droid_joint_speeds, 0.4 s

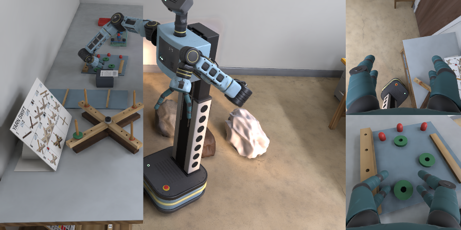R joints 80 76 -121 77 -111 87 58, 274 -634 45, -53 -47 -70, -66 75 0, 58, tips 19 -38 131, 19 37 131, -19 37 131, -19 -37 131. L joints 134 91 -93 114 -97 110 -23, 402 469 436, 42 24 -88, 73 -67 16, 112, tips 19 66 131, 19 -66 131, -19 -66 131, -19 66 131. Torso joints 755. Base. Camera 1009 1275 1196, -48 -63 -61, -83 55 7

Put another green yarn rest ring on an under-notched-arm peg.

[-0.06, -0.03, 0.02, -0.02, -0.01, -0.04, 0.02, 0.60, 0.000, 0.019, 0.002, 0.000, -0.020, 0.000, 0.000, -0.018, 0.000, 0.000, 0.018, 0.000, 0.00, 0.00, 0.00, 0.00, 0.00, 0.00, 0.00, 0.00, 0.000, 0.000, 0.000, 0.000, 0.000, 0.000, 0.000, 0.000, 0.000, 0.000, 0.000, 0.000, 0.001, 0.000, 0.000, 0.000]
